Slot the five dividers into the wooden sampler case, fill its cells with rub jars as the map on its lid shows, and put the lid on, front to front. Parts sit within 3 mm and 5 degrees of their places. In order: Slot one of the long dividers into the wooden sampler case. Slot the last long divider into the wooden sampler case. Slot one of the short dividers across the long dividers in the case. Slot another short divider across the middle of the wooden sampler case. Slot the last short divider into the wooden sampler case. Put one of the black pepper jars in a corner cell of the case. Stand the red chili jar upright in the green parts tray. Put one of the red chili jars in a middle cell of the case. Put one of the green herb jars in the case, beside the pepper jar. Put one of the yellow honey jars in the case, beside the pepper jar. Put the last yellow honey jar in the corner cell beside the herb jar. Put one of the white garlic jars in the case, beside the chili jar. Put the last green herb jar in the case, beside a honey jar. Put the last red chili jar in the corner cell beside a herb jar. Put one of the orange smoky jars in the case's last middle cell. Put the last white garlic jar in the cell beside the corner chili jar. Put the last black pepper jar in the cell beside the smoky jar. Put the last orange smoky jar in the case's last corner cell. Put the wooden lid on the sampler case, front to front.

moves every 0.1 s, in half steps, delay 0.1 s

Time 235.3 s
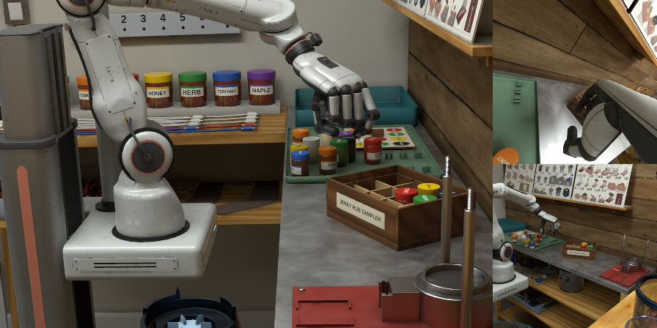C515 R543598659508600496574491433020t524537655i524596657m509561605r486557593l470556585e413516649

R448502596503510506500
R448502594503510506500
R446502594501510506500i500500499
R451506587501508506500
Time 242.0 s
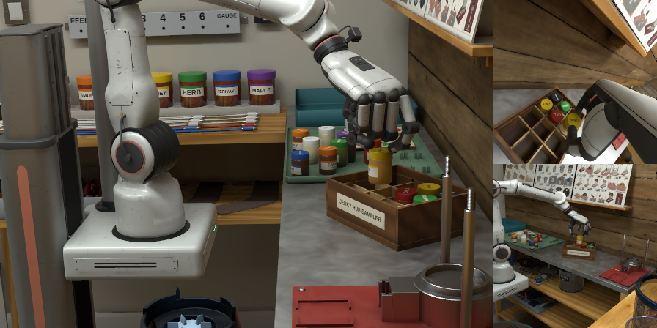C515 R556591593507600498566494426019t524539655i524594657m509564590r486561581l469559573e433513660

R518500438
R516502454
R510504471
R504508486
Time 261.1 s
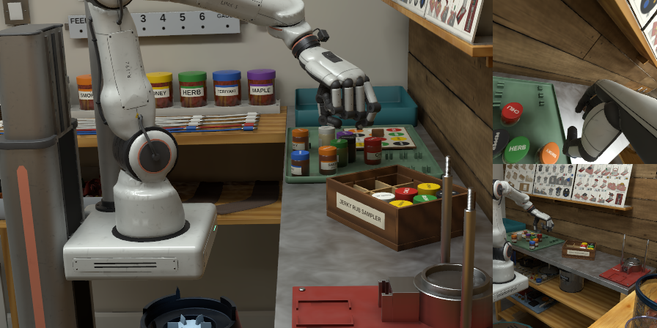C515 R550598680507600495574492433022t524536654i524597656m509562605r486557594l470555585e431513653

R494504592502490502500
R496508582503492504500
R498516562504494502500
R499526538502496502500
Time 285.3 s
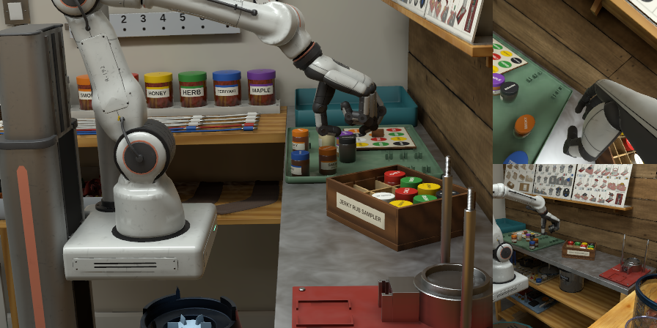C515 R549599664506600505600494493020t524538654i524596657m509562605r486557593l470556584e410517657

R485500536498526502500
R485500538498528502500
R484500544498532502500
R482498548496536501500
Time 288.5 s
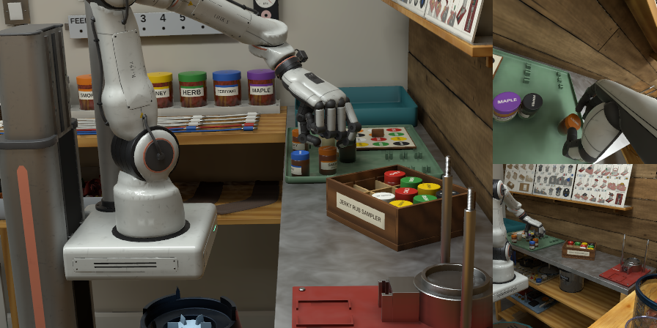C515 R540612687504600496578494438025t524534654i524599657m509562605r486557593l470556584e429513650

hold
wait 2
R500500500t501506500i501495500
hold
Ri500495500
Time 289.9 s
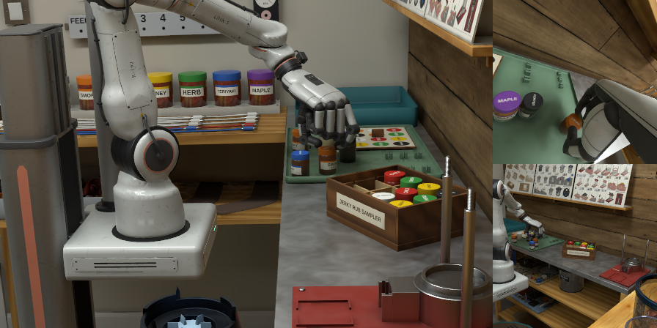C515 R540612687504600496578494438019t524538655i524594657m509562598r486557587l470557579e429513650

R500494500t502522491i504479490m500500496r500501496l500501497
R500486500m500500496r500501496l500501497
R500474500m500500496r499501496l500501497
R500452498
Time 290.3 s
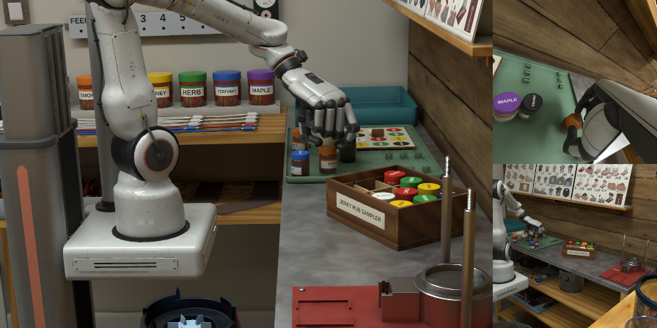C515 R540610687505600496579494438018t524538655i524594657m509562593r486558582l470558575e428513650

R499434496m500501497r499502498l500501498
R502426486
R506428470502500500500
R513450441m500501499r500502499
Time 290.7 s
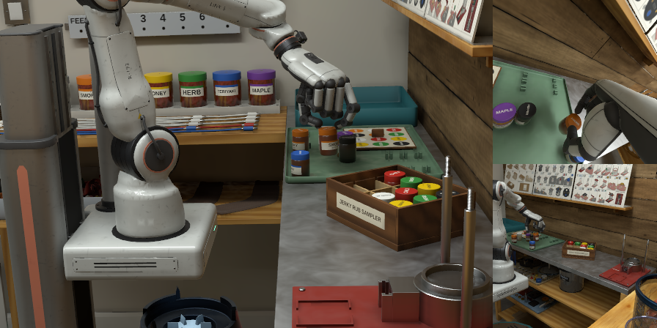C515 R541596686505600496579494438004t525548652i526583653m509563589r486560580l469559573e423514647

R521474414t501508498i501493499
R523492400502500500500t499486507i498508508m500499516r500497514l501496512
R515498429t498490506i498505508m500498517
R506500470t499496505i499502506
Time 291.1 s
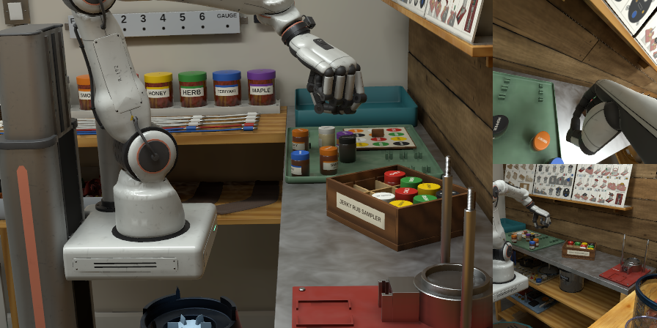C515 R545591668504600499579496439000t525552652i527578653m509561597r486558587l470556578e416516649

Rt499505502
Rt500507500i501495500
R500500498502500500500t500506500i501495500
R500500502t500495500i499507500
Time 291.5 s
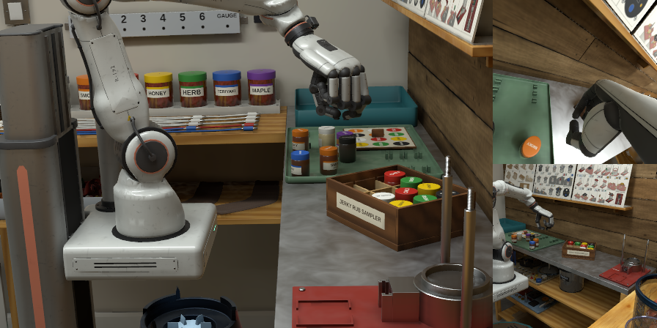C515 R545591667505600498579495439000t524554655i527577657m509561605r486557594l470555584e416516650

R497502510500500500500t500488500i498515499
R493508525498500500500t499482502i497518499
R489516539498500500500t499485500i498516499
R487522553498500500500t499490500
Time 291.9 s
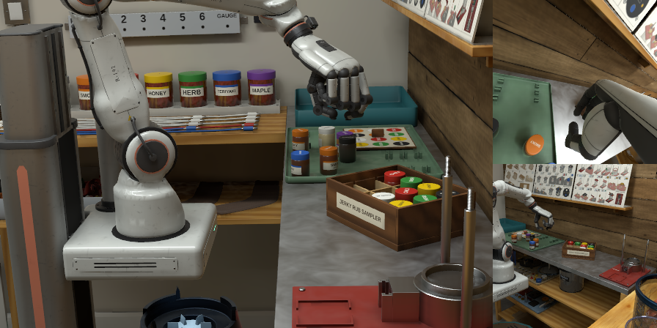C515 R544592670505600499579496438014t524541656i525592656m509562606r486557594l470555585e418515648

R484526564498500500500i499505500
R484530562
R487532553498500500500
R491532537
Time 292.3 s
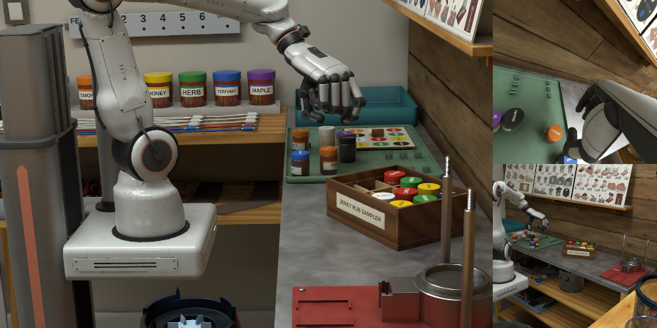C515 R541598684506600496578493438025t523534655i524599656m509562606r486557594l470555585e424514647

R496532520
R497528506
R498518500
R498508498
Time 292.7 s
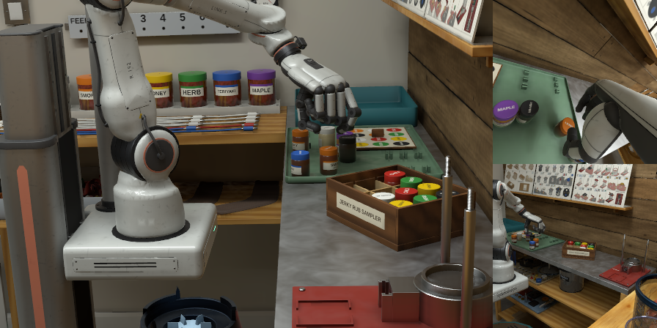C515 R540605688505600496578493438025t523534655i524599656m509562606r486557594l470555585e427514649

R500502498
R500500498
hold
hold
hold
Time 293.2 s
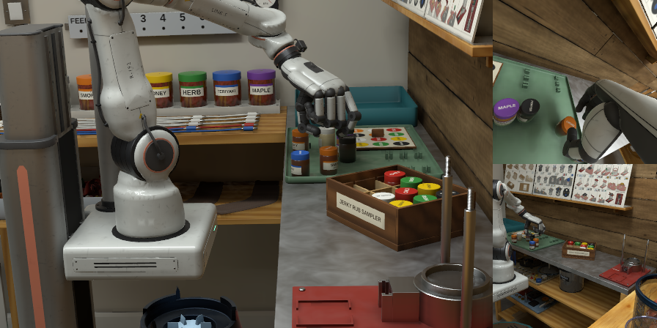C515 R540606688505600496579493438025t523534655i524599656m509562606r486557594l470555585e427514649

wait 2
R501508496
R503516494500498502500
R502526496
R500528498
R499524496
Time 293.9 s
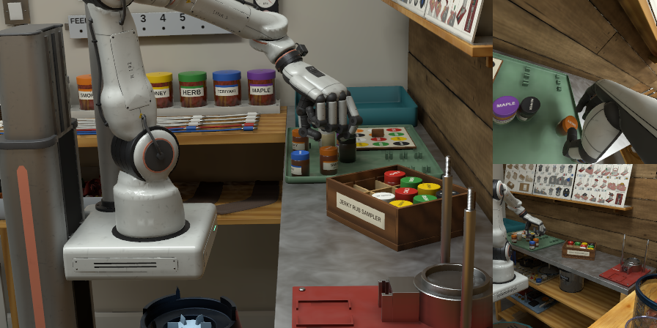C515 R540610687504600496579494439025t523534655i524599656m509562606r486557594l470555585e428513650

R500514498
R500506498
hold
hold
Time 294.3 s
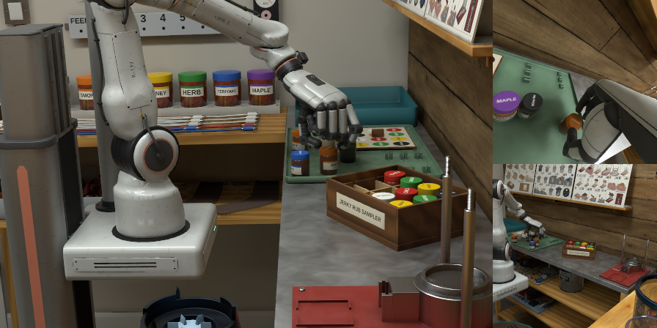C515 R540613687504600496579494439025t523534655i524599656m509562606r486557594l470555585e429513650

hold
Rt501509499i500495500
R500500500
Rt501507500i501495500
Rt500498500i500499500
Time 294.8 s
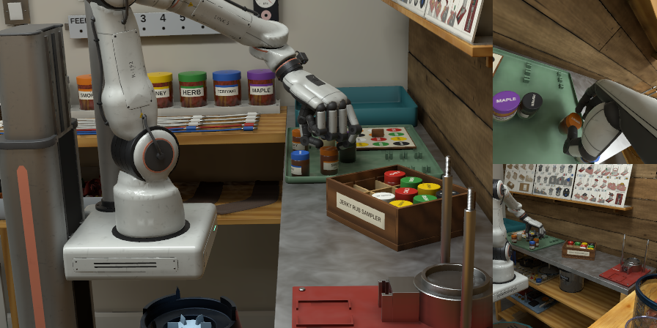C515 R541613687504600496579494439018t524540655i524596657m509562606r486557594l470555585e429513651

Rt500505498i501492497m500500498r500500498l501501498
R498502498t501513494i502485493m500499495r500500496l501501496
Rt501512496i502487495r500500496
Rt501514495i502486494m500500495r500500496l501501496
R500500498m500500495r500500496l500501497
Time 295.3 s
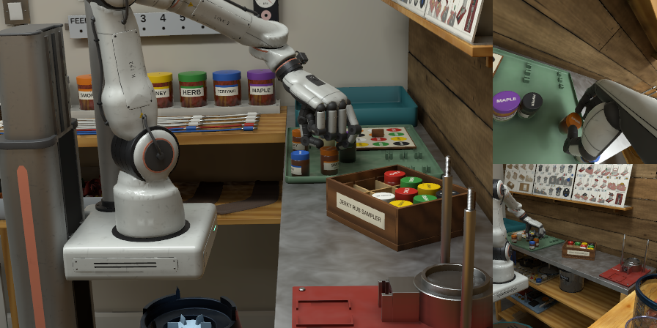C515 R540613687504600496579494439018t524539654i524595656m509561601r486557590l470556581e429513650

R500498498t502515495i503485494r500501496l500501497
R500496498t502515494i503484493m500500496r500501496l500501497
R500494498t501512495i502487495m500500496r500501496l501501497
R500488500t500509497i501491497m500500496r500501496l500501497
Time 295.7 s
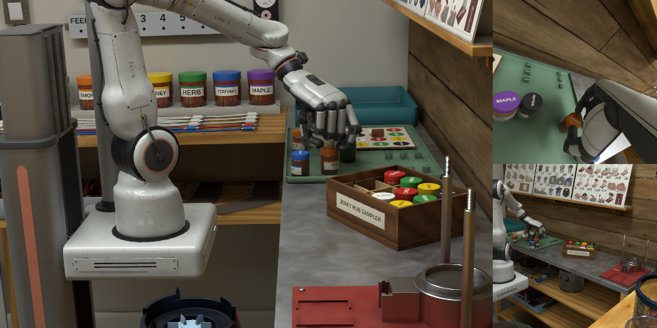C515 R541613687504600496579494439018t524539655i524595656m509561596r486558586l470557577e429513650

R498484500m500501496r500501496l500501497
R498488500m500501497l500501497
R500494498t501509496m500502498r500502498
R500498498t501511495i502489495m500502498
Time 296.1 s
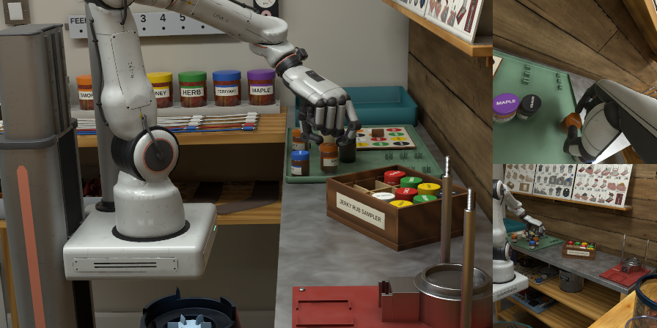C515 R540610687504600496579494439018t524539655i524595657m509562591r486559581l469559573e428513650

Rt501513494i502487494r499502499
Rt502515494i503484493
Rt502518493i503483492
Rt502520492i504481491r500501499
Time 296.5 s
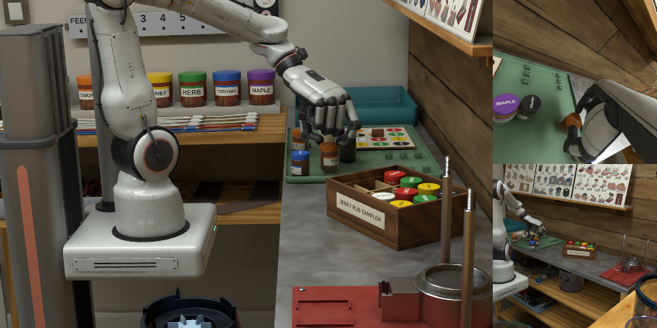C515 R540610687504600496579494439019t524539655i524595657m509564589r486561580l469559572e428513650

Ri504480491
hold
R500488500
R500476500
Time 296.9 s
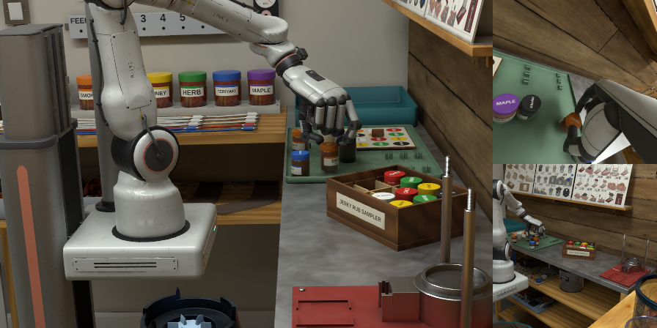C515 R540610687504600496579494439019t524539655i525595657m509564589r486561579l469559572e428513650

R498454498
R499438496
R504428482502500500500
R508434465
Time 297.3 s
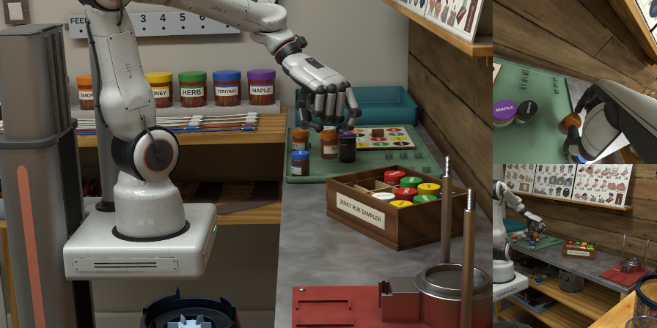C515 R540601687505600496579494439019t524539655i525595657m509564589r486561579l469559572e425514648

R514454435
R519478414502502500500
R522492402
R523496400500500498500
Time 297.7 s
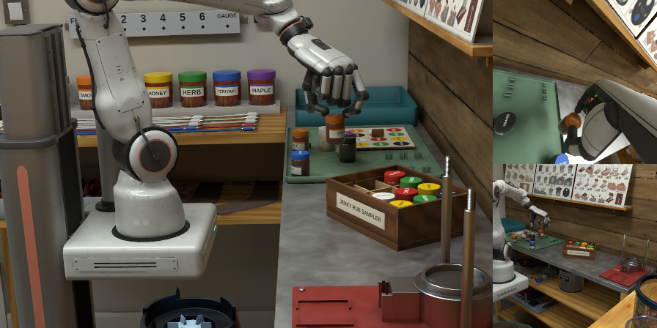C515 R544591672504600498579496439019t524539655i525595657m509564589r486561579l469559572e417515649

R523498400500500498500
R523500398
R523500398500502498500
R523500400
